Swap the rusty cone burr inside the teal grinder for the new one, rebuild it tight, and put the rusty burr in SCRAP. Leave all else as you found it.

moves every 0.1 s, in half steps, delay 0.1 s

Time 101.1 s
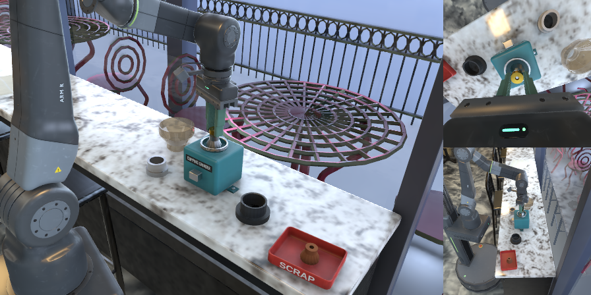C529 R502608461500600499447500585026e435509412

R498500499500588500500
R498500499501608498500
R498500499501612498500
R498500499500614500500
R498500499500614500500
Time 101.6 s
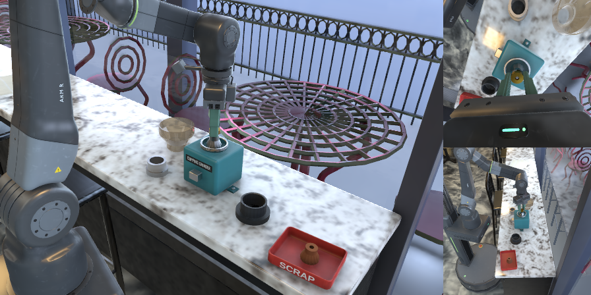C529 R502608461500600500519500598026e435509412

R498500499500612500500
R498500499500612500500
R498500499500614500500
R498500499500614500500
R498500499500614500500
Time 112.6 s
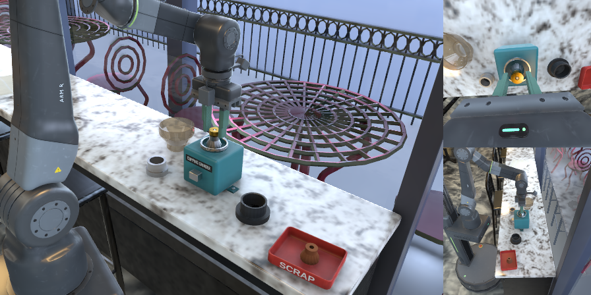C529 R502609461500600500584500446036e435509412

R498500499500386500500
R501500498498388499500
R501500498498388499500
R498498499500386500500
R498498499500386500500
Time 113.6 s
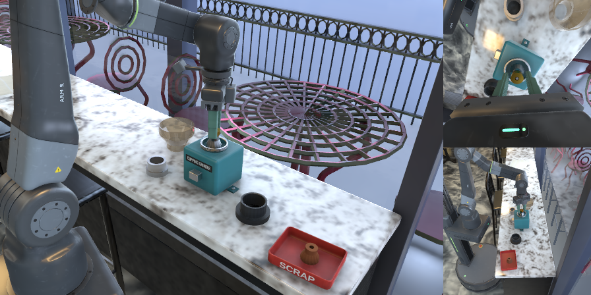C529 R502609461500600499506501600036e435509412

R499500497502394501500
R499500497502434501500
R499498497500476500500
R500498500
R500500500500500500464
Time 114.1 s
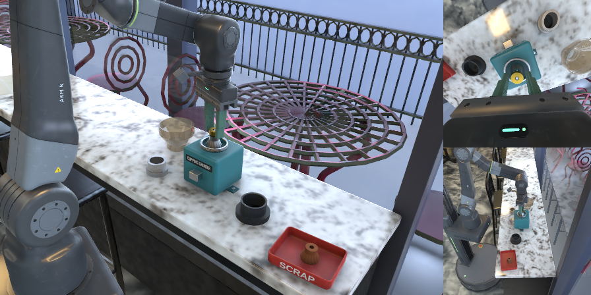C529 R502609461500600500447500585036e435509412

R498500499
hold
hold
R498498499500508500500
R498498499500546500500
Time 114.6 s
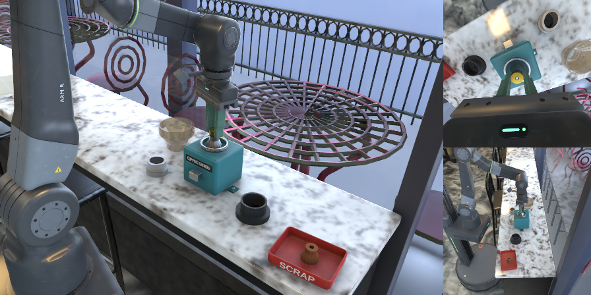C529 R502609461500600500448500585026e435509412

R498498499500588500500
R498498499500610500500
R498498499500612500500
R498498499500612500500
R498498499500614500500
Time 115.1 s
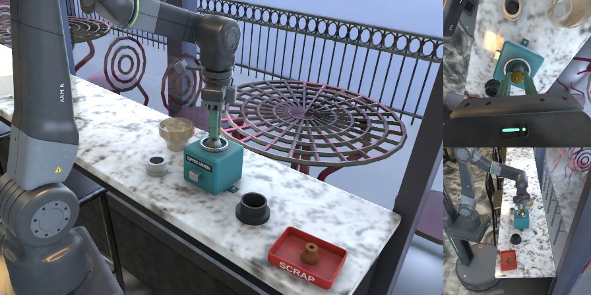C529 R502609461500600500529500596026e435509412

R498498499500614500500
R498498499500614500500
R498498499500614500500
R498498499500612500500
R498498499500612500500
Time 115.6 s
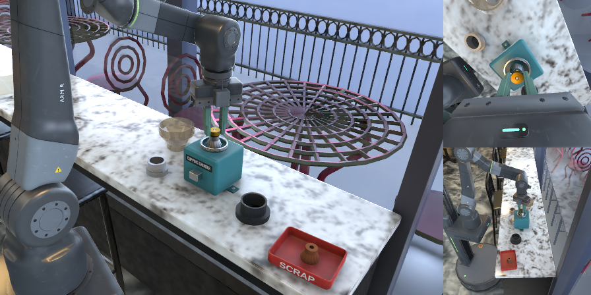C529 R502609461500600500597500523026e435509412

R498498499500614500500
R498498499500614500500
R498498499500612500500
R498498499500612500500
R498498499500614500500
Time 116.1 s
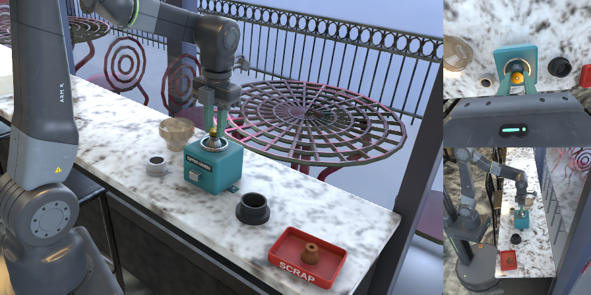C529 R502609461500600500569500428026e435509412

R498498499500614500500
R498498499500614500500
R498498499500614500500
R498498499500612500500
R498498499500612500500
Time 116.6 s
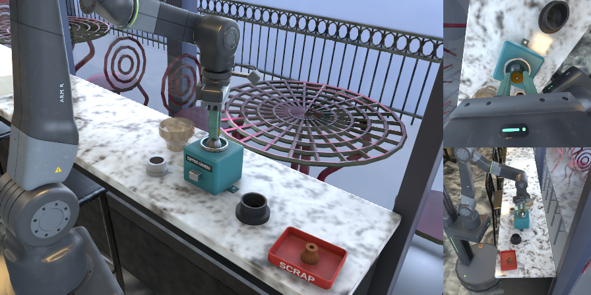C529 R502609461500600500471500404026e435509412

R498498499500614500500
R498498499500614500500
R498498499500606500500
R498498499500566500500
R498498499500524500500
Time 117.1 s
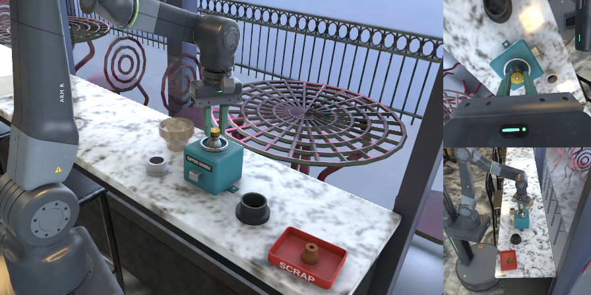C529 R502609461500600500404500471026e435509412

hold
hold
R498498499500500500510
hold
hold
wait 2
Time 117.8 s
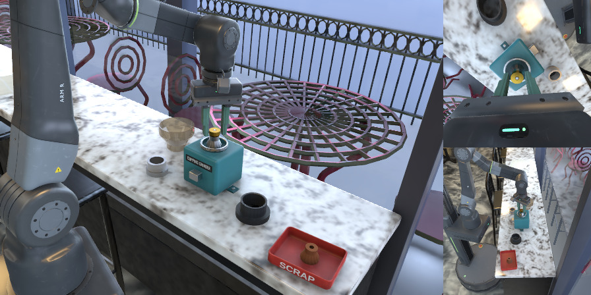C529 R502609461500600500403500475036e435509412

hold
R498500499500492500500
R498500499500454500500
R499500497500412500500
R501500498500392500500
R500498500500388500500
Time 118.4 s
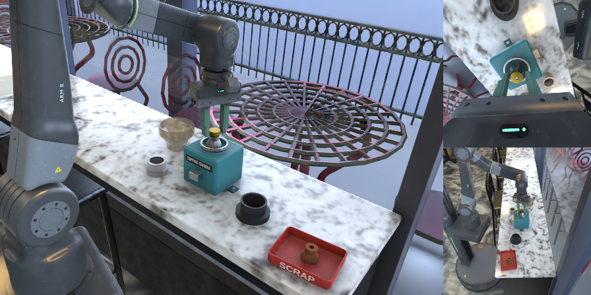C529 R502609461500600500417500445036e435509412

R498498499500386500500
R498500499500386500500
R499500497500388500500
R501500498500388500500
R501498498500386500500
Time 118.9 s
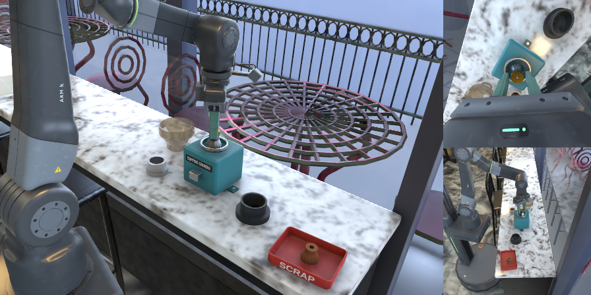C529 R502609461500600500506500400036e435509412

R498498499500386500500
R498498499500388500500
R498500499500388500500
R501500498500386500500
R499500497500386500500
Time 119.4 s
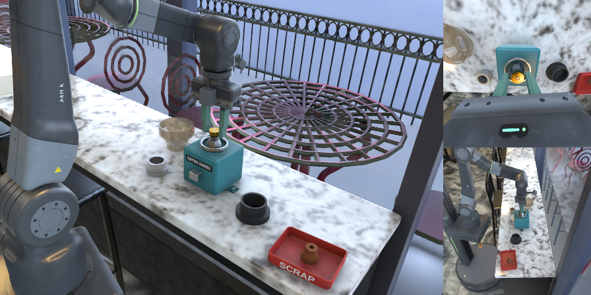C529 R502609462500600500589500455036e435509412

R498498499500388500500
R498498499500388500500
R500500500500386500500
R501500498501386498500
R499500497501388498500
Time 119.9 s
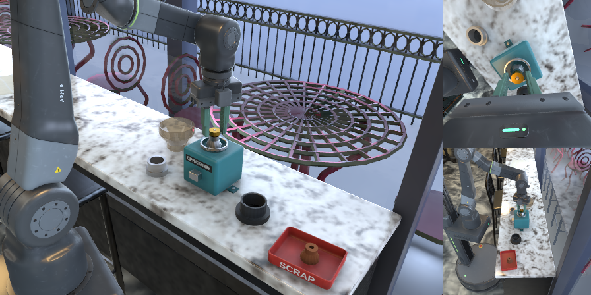C529 R502609462499600500584501554036e436509412

R498498499500388500500
R498498499500386500500
R500500500500386500500
R499500497500388500500
R499498497500396500500
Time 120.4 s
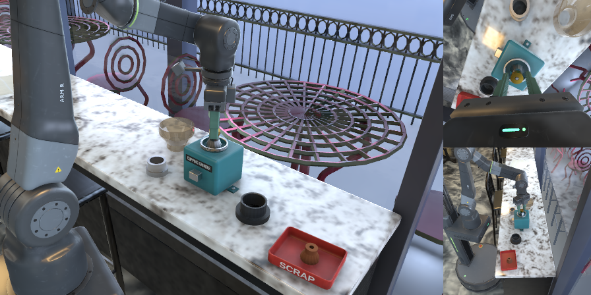C529 R502609461500600500495500600036e436509412

R499498497500434500500
R500500500500474500500
R500500500
R498500499500500500464
hold
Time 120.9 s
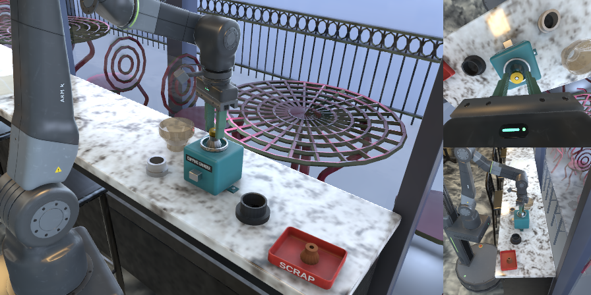C529 R502609462500600500447500585036e436509412

hold
hold
R498498499502508501500
R498498499500546500500
R498498499500586500500
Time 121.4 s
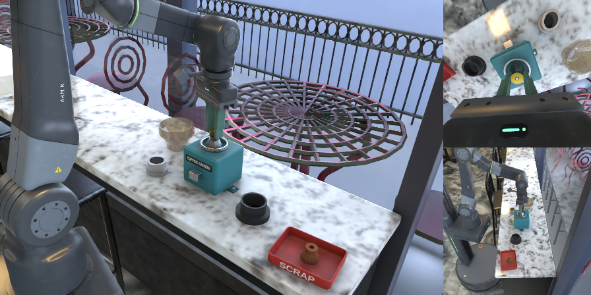C529 R502609461500600500449500586026e436509412

R498498499500604500500
R498498499501608498500
R498498499501608498500
R498498499500608500500
R498498499500610500500
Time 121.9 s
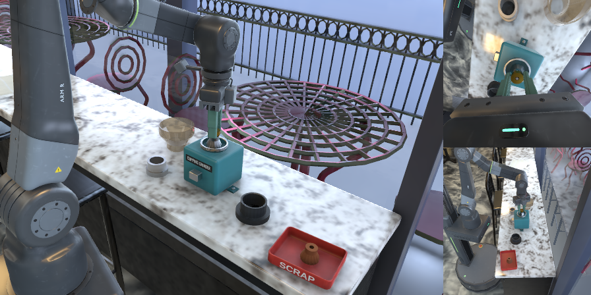C529 R502609461500600500535500594026e435509412

R498498499500610500500
R498498499500610500500
R498498499500608500500
R498498499500608500500
R498498499500610500500
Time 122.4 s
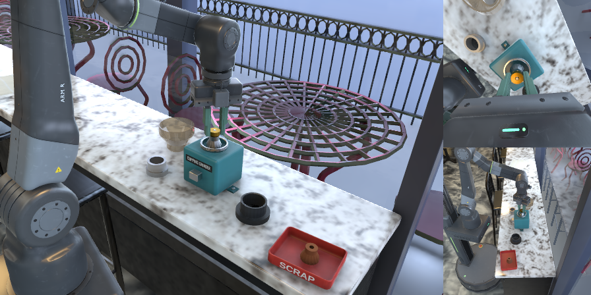C529 R502609461500600500598500520026e436509412

R498498499500610500500
R498498499500608500500
R498498499500608500500
R498498499500610500500
R498498499500610500500
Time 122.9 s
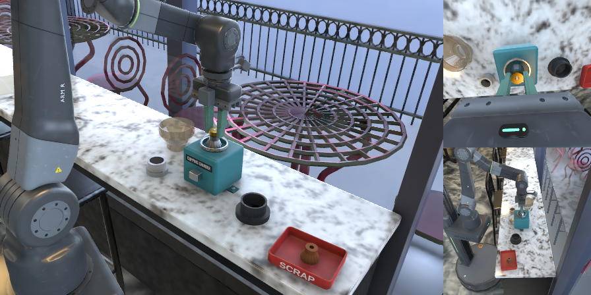C529 R502609461500600500569500428026e436509412

R498498499500608500500
R498498499500608500500
R498498499500610500500
R498498499500610500500
R498498499500606500500
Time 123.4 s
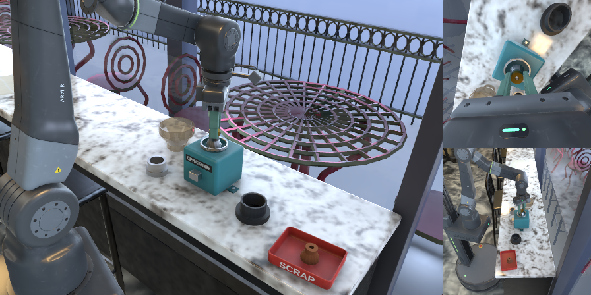C529 R502609461500600500476500403026e436509412

R498498499500594500500
R498498499500580500500
R498498499500562500500
R499500497500548500500
R499500497500530500500
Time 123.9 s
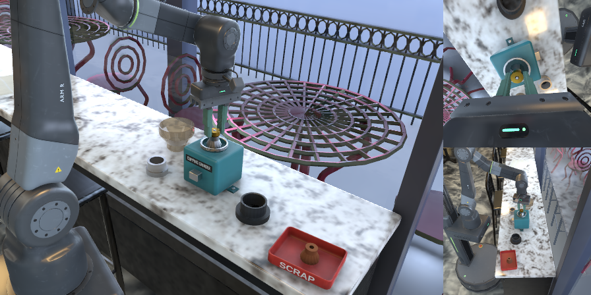C529 R502609462500600500415500447026e436509412

hold
R499500497500504500500
hold
R499500497500502500520
hold
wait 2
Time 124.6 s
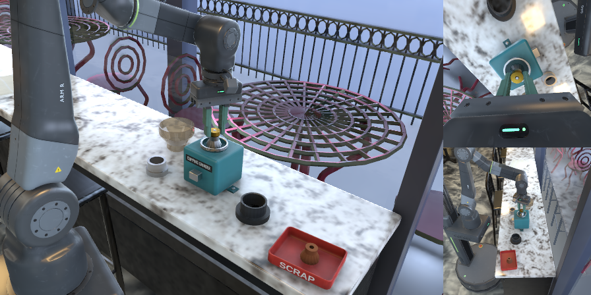C529 R502609462500600500409500458026e436509412

hold
hold
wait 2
R500480500
R498462499501500498524
R492460499501492498500
